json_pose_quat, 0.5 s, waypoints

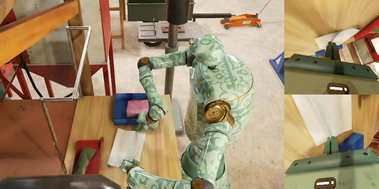R 418 25 37, 54 -10 -84, 82 -16 54, 2. L 461 248 40, 19 -78 -60, 86 -17 48, 2. Base. Camera 403 1072 1235, -1 -75 -66, -100 1 0
{"right": {"position": [0.418, 0.025, 0.037], "rotation": [0.218, 0.739, 0.610, 0.182], "gripper": 0.002}, "left": {"position": [0.461, 0.248, 0.040], "rotation": [0.421, 0.749, 0.490, -0.149], "gripper": 0.002}, "base": [0.000, 0.000, 0.000]}

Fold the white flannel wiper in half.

{"right": {"position": [0.396, 0.028, 0.027], "rotation": [0.230, 0.739, 0.605, 0.188], "gripper": 0.000}, "left": {"position": [0.440, 0.252, 0.031], "rotation": [0.418, 0.750, 0.491, -0.147], "gripper": 0.000}}
